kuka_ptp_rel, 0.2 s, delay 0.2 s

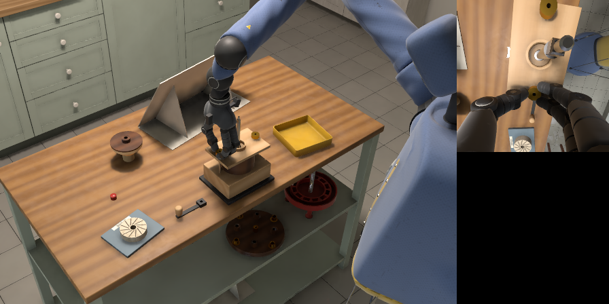R joints 124 23 -121 115 -62 21 16, 676 -54 1019, 0 0 -100, -95 30 0, 14, tips 0 -19 176, 15 17 177, -15 17 177. Torso joints 660. Camera 24 1093 2122, 36 -67 -64, -87 -49 1

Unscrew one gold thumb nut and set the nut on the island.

PTP_REL {A1 1.35, A2 -0.72, A3 -2.04, A4 0.20, A5 2.40, A6 0.59, A7 -21.14}
GRIP(0.0)
SET_thumb({thumb_x 0.0, thumb_y -1.1, thumb_z 0.1})
SET_index({index_x 0.0, index_y 1.5, index_z -0.6})
SET_middle({middle_x 0.0, middle_y 1.6, middle_z 0.1})
